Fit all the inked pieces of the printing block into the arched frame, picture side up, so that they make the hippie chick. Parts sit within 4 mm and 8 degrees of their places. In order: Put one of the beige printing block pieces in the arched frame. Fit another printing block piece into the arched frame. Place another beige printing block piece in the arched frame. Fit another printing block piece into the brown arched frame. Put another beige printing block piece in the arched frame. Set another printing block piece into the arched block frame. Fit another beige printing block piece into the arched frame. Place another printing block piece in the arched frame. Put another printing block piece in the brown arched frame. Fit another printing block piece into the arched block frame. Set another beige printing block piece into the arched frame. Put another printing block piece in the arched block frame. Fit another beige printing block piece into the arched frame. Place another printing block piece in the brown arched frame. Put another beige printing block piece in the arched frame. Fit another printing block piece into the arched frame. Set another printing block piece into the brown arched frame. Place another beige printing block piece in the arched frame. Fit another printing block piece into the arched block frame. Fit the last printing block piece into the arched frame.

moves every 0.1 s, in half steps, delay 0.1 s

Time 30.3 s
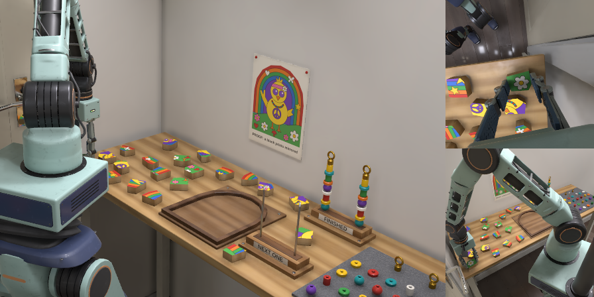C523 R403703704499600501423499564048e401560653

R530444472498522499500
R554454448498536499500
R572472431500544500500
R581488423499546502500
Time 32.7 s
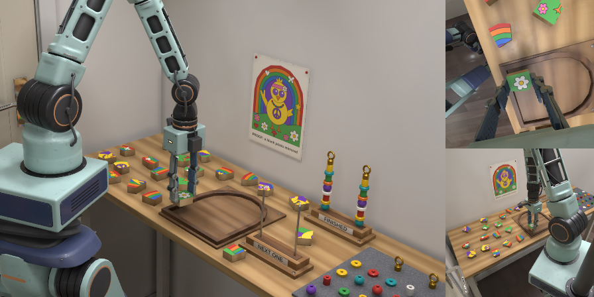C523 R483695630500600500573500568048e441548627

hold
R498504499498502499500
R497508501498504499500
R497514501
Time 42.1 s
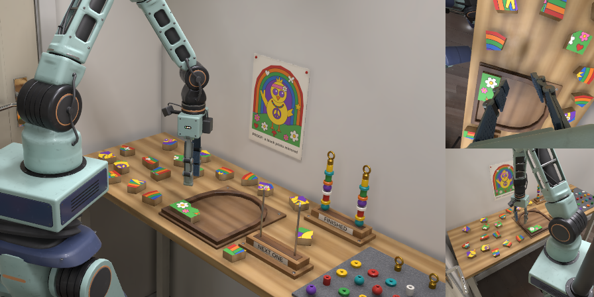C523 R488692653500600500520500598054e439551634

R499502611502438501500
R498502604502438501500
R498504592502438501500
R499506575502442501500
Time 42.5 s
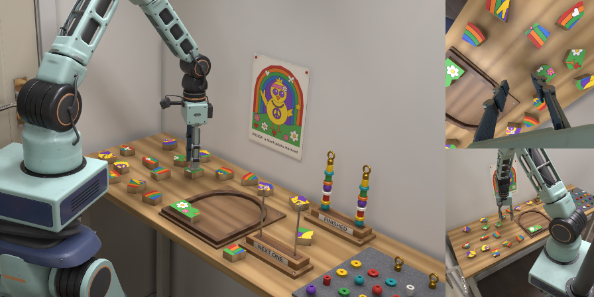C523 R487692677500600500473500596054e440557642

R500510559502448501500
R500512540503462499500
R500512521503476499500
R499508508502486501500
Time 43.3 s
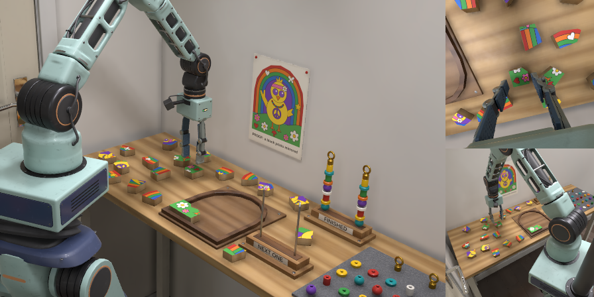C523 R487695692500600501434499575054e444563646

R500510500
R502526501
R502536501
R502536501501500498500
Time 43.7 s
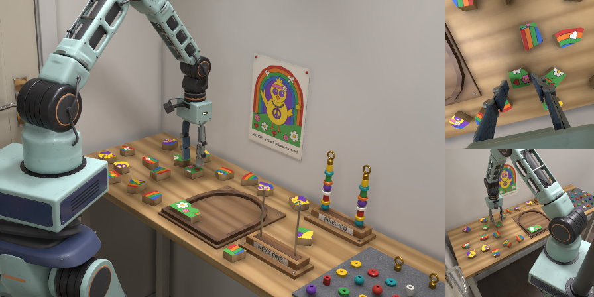C523 R487698692500600501434499575054e445564647

R500528500
R498520499
R500512500
hold
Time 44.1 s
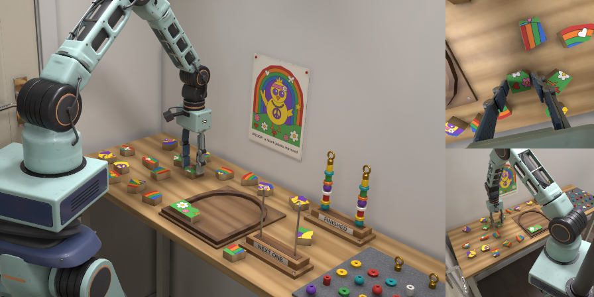C523 R487704692500600501434500575054e446568650

hold
R500500500
hold
R500500500500500500488
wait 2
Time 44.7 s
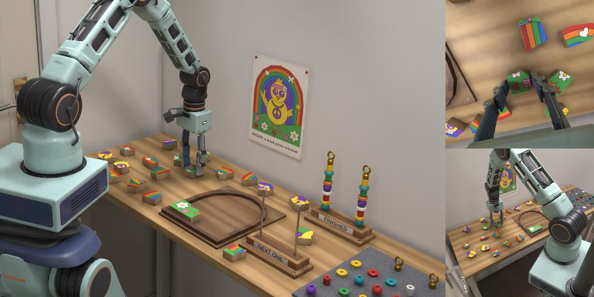C523 R487704692500600501434500575050e447568650

hold
hold
R500500500500500500494
R500490500
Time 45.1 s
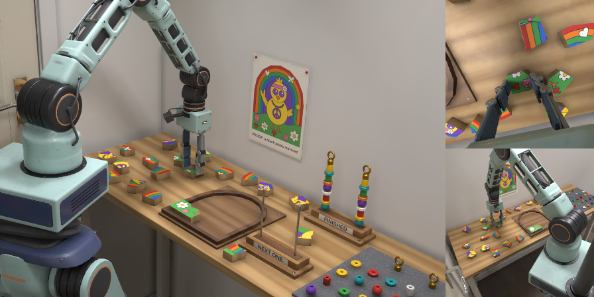C523 R487704692500600501434500575046e447568650

R500472500
R502452488500506500500
R506440466499518502500
R514446437499534502500
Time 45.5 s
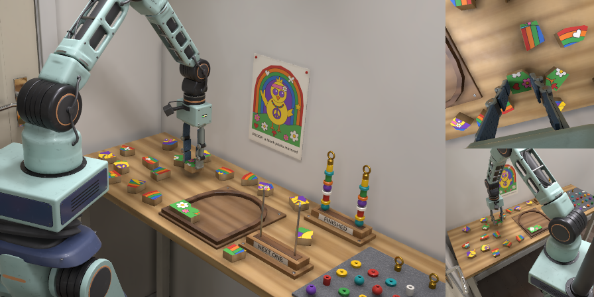C523 R488695689500600501439499579046e444562645

R517464405499546502500
R522480385500552500500
R524492378498554499500
R524500378497554501500
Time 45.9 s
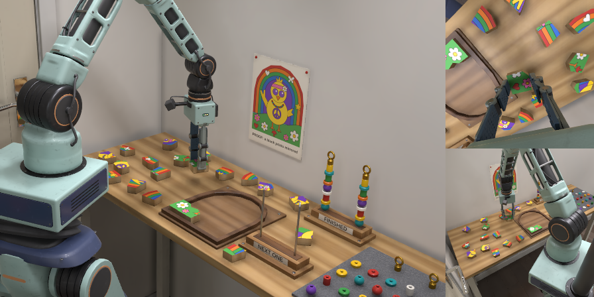C523 R492690669501600502467498594046e443555637

R525502380497554501500
R524500378497554501500
R524500378498554499500
R524500378498554499500
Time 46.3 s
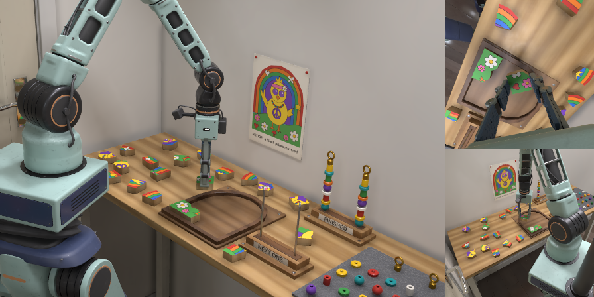C523 R499690638500600501513499599046e447550626

R524500378497552501500
R522504385497552501500
R521508400498554499500
R518512417498550499500
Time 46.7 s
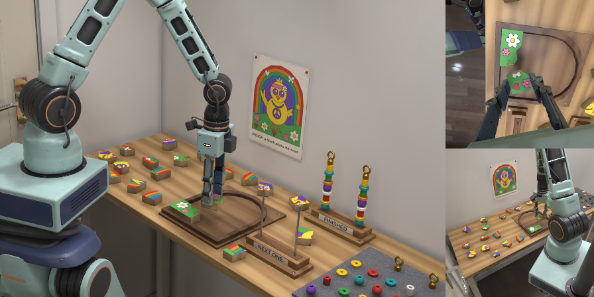C523 R504691613500600500552500585046e452550618

R513514439498542499500
R509516459498534499500
R504516480498522499500
R501512492500512500500
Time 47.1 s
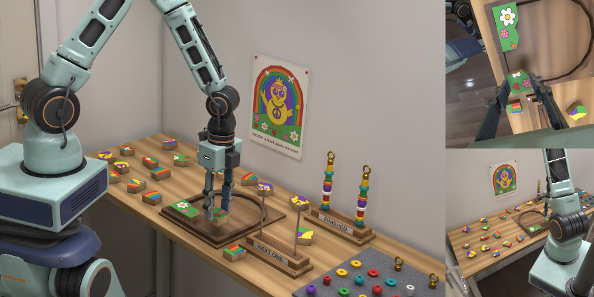C523 R506694604500600500571500570046e456552617

R501506498
hold
R499500502
hold
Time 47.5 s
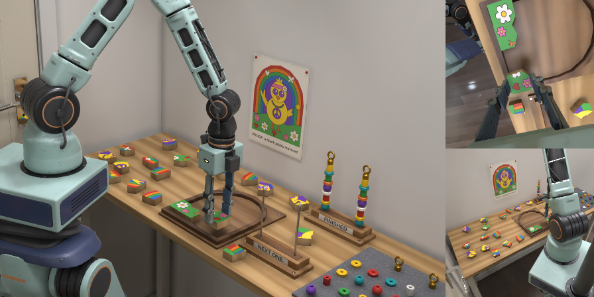C523 R506695603500600500573500568046e458553617

hold
R500502500499500497500
R502506501499502497500
R502512501
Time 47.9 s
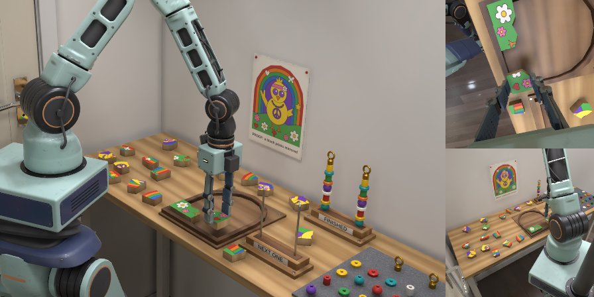C523 R506696604501600500573500568046e458553617

R502518501
R500524500
R501524498
R501520496
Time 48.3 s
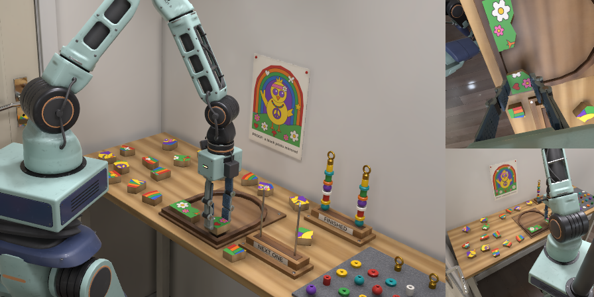C523 R506700604501600499574500568046e460555618

R500512494
R499506497
hold
R500502500
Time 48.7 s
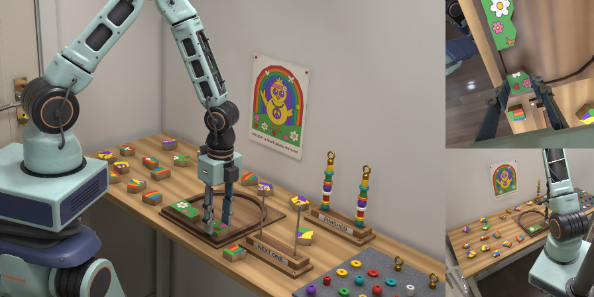C523 R506702603501600499574500568046e463557617

hold
hold
R500500500500500500510
R500500500500500500507
hold
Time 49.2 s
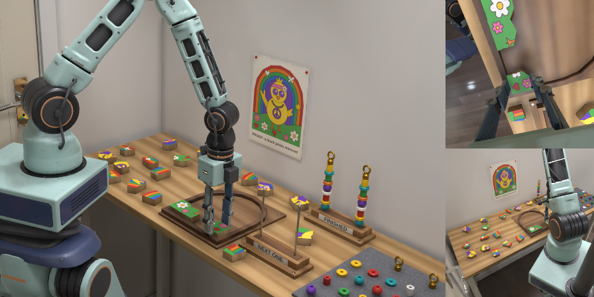C523 R506702603501600500574500568051e463557617

hold
R500496500
R500480500
R499464502
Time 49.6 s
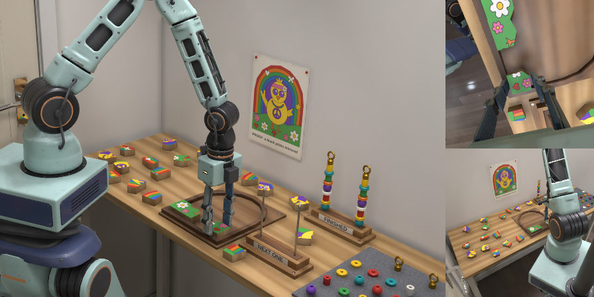C523 R506702603501600500574500568054e463557617

R493456521500496500500
R488460544500490500500
R482470572500484500500
R479482592500482500500
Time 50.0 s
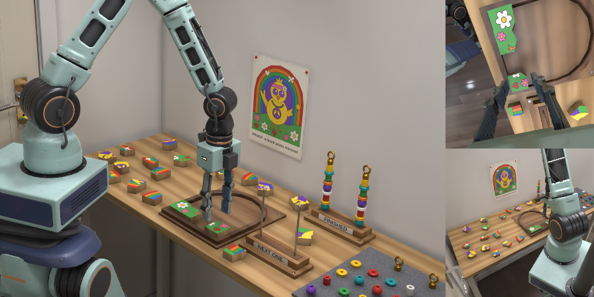C523 R505694608501600500571499570054e455552619

R476494602500482500500
R476498602500482500500
R474500601500480500500
R475500599500480500500
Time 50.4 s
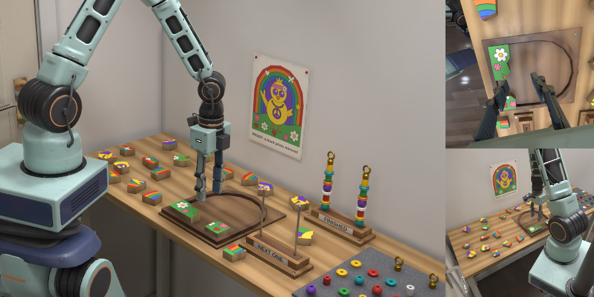C523 R500691629501600500561499579054e447551627

R476500602501480503500
R477500600501482503500
R476500602502482501500
R474500603503480499500
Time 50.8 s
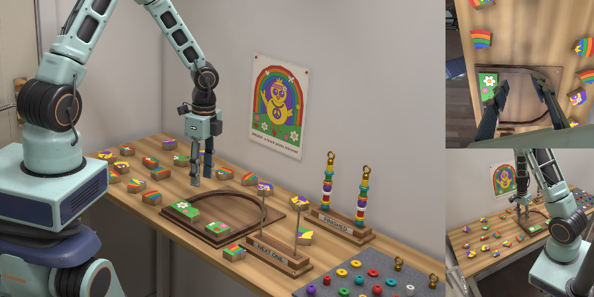C523 R494691650500600500549500587054e441553635

R475500599502480501500
R476500602502482501500
R476500603500482500500
R474500601500482500500
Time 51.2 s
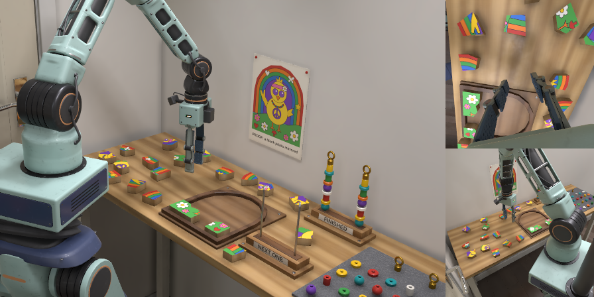C523 R488691673500600500536500593054e436557644

R475502599502482501500
R475502599502480501500e484532539
R478504590502480501500e484532537
R482506578502482501500e492530531
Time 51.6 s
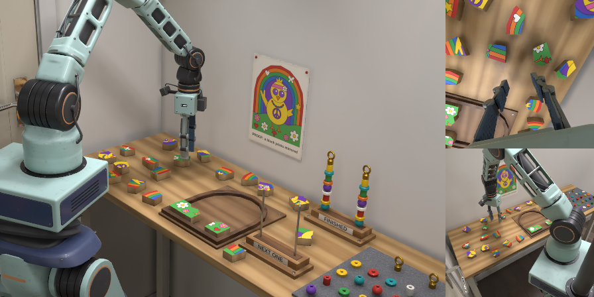C523 R482691697500600500520500598054e431565655

R485508560502484501500
R489512543503486499500
R492512525503490499500
R498510514502494501500
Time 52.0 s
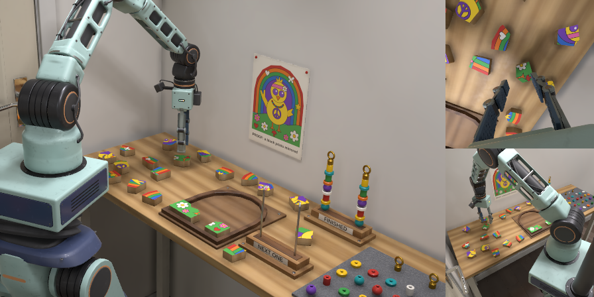C523 R479693709500600500509500600054e431569659

hold
hold
hold
R500500500
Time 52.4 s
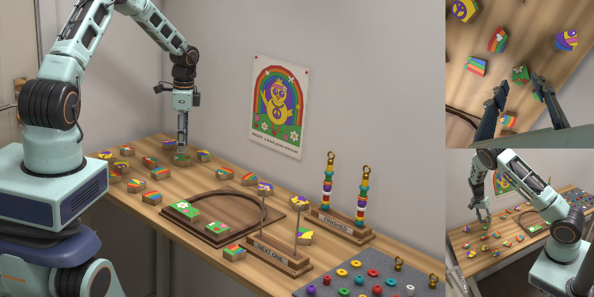C523 R478695710500600501507499600054e431571659

R500504500
R500518500498498499500
R500532500
R499536502501498498500
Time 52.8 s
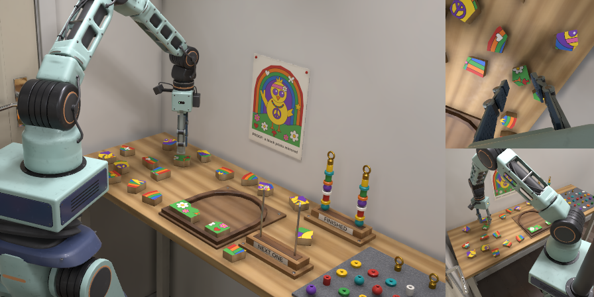C523 R478697710500600500506500600054e432573661

R500534500
R500526500
R500518500
hold
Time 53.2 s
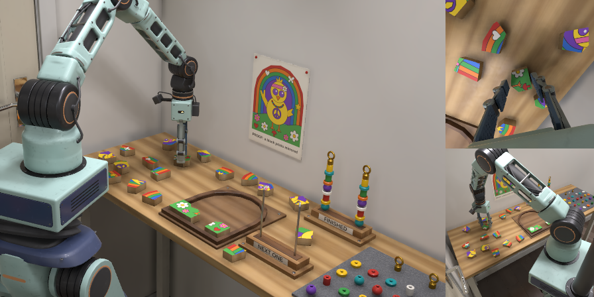C523 R478703711501600501505499600054e433575662

hold
hold
hold
R500500500500500500486
hold
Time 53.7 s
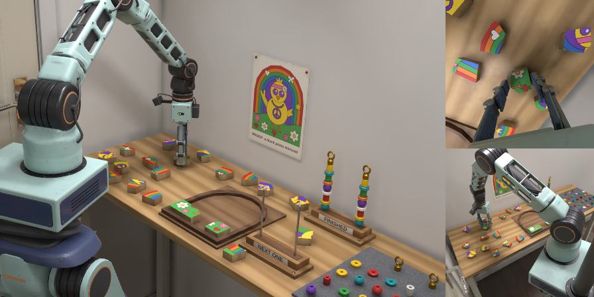C523 R478704711501600501505499600054e433576662

hold
hold
hold
R502500501500500500494
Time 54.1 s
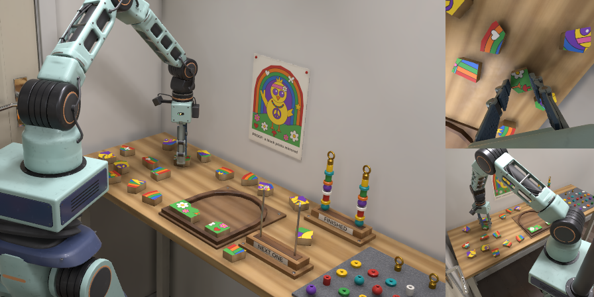C523 R478704711501600501505499600044e433576662

R502490501
R500472500
R500454487500492500500
R503442470500476500500
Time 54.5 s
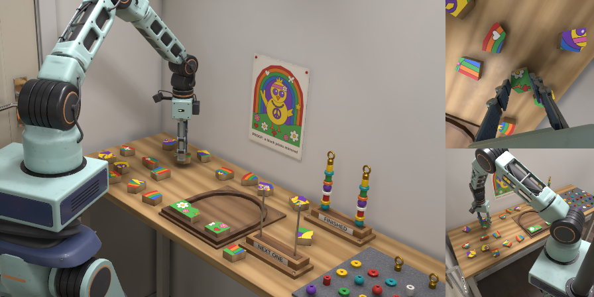C523 R478700710501600501505499600044e432574662

R510446440499456502500
R518462409499440502500
R521480387499430502500
R521492381498426499500
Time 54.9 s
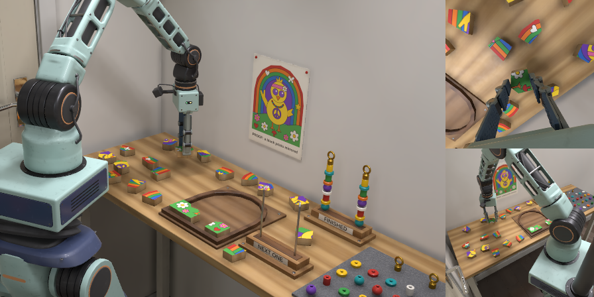C523 R482690691500600502462499592044e437559646

R520500383498426499500
R521502381497426501500
R523500379497426501500
R523500379498426499500
